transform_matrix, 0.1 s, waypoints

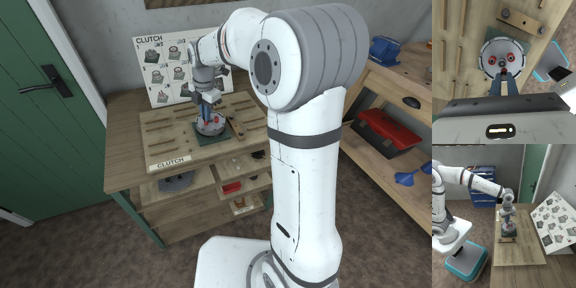R 525 246 115, 0 0 -100, -64 -77 0, 12. Camera 1 158 569, 65 6 -76, 10 -100 0
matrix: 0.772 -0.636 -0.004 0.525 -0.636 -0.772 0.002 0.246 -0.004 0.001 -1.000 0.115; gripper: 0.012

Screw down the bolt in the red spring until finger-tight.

matrix: -0.111 -0.994 -0.001 0.525 -0.994 0.111 0.004 0.246 -0.004 0.002 -1.000 0.116; gripper: 0.000
